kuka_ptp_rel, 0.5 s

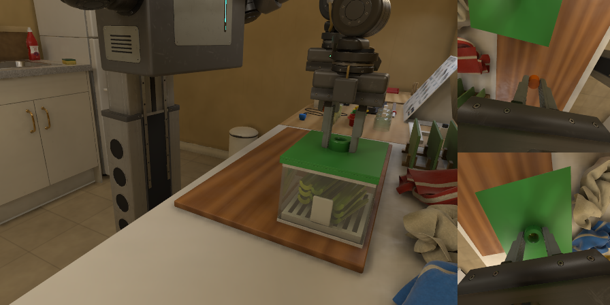R joints 106 10 -112 100 -68 12 84, 504 -86 150, 0 0 -100, 100 9 0, 35. L joints 112 9 -109 116 -67 12 111, 431 68 180, 0 0 -100, -100 -9 0, 21. Torso joints 731. Base. Camera 631 -616 318, -53 77 -35, 82 57 3

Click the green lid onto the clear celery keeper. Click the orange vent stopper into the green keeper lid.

R: PTP_REL {A1 0.38, A2 0.10, A3 0.22, A4 0.01, A5 -0.25, A6 0.38, A7 -0.08}
R: GRIP(23.9)
L: PTP_REL {A1 -0.01, A2 -0.02, A3 0.01, A4 0.09, A5 0.00, A6 -0.07, A7 0.11}
L: GRIP(12.0)
